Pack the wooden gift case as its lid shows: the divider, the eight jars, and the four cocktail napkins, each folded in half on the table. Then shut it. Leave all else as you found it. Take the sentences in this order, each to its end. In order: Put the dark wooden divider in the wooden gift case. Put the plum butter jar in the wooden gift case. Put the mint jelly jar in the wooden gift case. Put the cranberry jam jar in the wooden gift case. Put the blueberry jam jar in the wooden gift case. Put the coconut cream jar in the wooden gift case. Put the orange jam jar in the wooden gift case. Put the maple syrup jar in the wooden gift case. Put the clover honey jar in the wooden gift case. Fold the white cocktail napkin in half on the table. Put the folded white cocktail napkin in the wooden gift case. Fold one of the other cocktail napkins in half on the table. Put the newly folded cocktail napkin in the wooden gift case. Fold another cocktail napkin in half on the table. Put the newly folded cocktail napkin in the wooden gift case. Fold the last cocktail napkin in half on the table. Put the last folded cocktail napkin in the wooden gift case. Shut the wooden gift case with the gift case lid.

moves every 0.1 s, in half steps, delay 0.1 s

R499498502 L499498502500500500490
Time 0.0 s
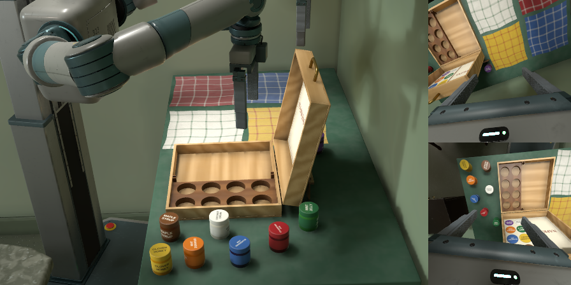C532 R512660540500600500523500597128e440606497 L557655644500600500523500597128e515607716

L497508503497508497500
L495526505493522491491
L496542507490532486500
L496548509489538484490
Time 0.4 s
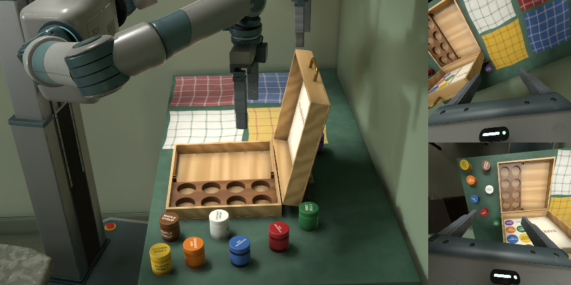C532 R512660540500600500523500597128e440606497 L557658644503600498530501595109e515608718

L496548509489540484500
L496548507489540484490
L495546505487540485500
L495546505487540483491
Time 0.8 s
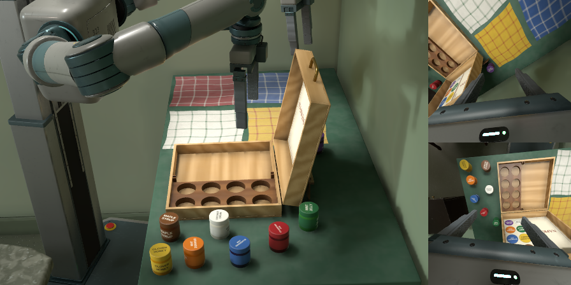C532 R512660541500600500523500597128e440606497 L557667645511599490552503585089e515615727

L494548508489540482500
L494548508489538484490e489542551
L493548506489538484500e488538547
L493546506487538485492
